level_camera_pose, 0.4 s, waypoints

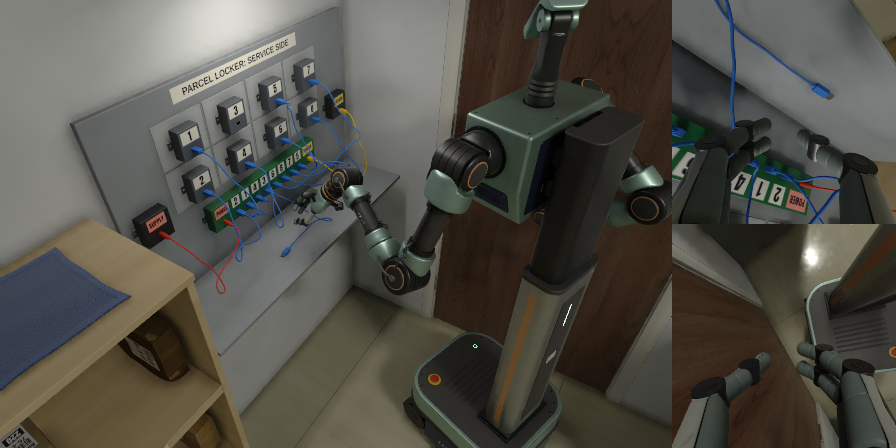R 681 1154 1148, 27 95 -14, -87 17 -47, 27, tips 0 -23 145, 12 22 147, -12 21 146. L -164 898 1178, -67 69 25, -5 30 -95, 27, tips 0 23 145, 12 -22 147, -12 -21 146. Base. Camera 1849, -3 62 78, 100 5 0
R670789537527595486413517453027t500500500i500500500m500500500 L459724544433569525495530405027t500500500i500500500m500500500 B500500500

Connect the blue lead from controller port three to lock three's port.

L458738540430571491539527412028
